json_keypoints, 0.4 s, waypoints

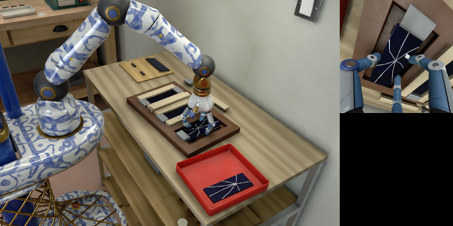R 485 -271 872, 5 1 -100, -2 100 1, 63, tips 0 -46 145, 30 21 145, -30 21 145. Base. Camera -147 -930 1592, 48 64 -59, 81 -58 3
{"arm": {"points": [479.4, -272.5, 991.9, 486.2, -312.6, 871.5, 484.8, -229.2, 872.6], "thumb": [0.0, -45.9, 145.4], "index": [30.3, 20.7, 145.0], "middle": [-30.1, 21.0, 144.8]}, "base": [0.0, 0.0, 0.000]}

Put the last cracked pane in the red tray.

{"arm": {"points": [486.9, -272.3, 1004.7, 495.2, -304.7, 884.5, 494.1, -236.4, 885.4], "thumb": [0.0, -30.2, 142.0], "index": [25.8, 11.2, 143.0], "middle": [-25.4, 9.6, 142.8]}}
